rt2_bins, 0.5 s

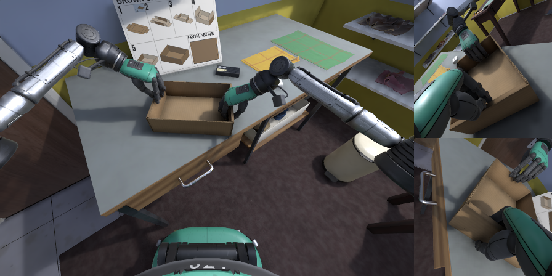R 545 -86 797, 1 7 -100, 5 100 7, 5, tips 15 39 124, 22 59 125, 4 59 125, -12 63 121, -28 59 110. L 579 175 858, 0 -17 -99, 3 98 -17, 0, tips 14 -52 118, 24 -48 125, 3 -49 125, -13 -48 122, -27 -49 109. Base. Head 0 44. Camera 166 0 1217, 56 0 -83, 0 -100 0

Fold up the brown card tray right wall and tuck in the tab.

0 128 128 128 128 128 128 255 128 128 128 128 128 128 128 128 128 128 128 128 128 128 128 128 128 138 128 128 128 255 128 129 127 130 126 129 129 128 128 128 128 128 127 128 128 128 128 128 128 128
